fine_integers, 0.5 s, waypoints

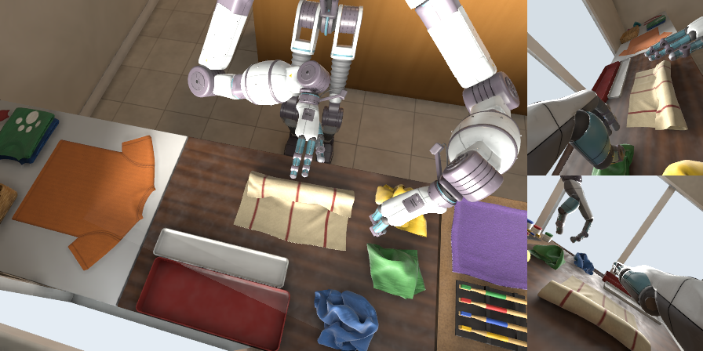R 580 49 883, 47 -1 -88, 88 1 47, 34, tips 72 128 92, 37 175 123, 6 189 126. L 752 313 943, 0 1 -100, -58 81 1, 30, tips 22 -33 153, 30 -84 155, 6 -83 155. Base. Camera 1101 118 1812, -42 -17 -89, -26 96 -7
57958,4941,88344,19371,19559,4753,3395,7214,12758,9221,3705,17477,12304,627,18908,12560,75164,31271,94253,-9618,29857,138,3030,2153,-3257,15306,2984,-8355,15453,601,-8299,15456,0,0,0

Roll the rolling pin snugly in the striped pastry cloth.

58384,4701,82921,19177,19348,5040,3444,7218,12742,9254,3728,17756,11938,615,18925,12541,75163,31255,94265,-9618,29855,141,3046,2144,-3232,15308,2987,-8337,15448,599,-8291,15459,16,1,1
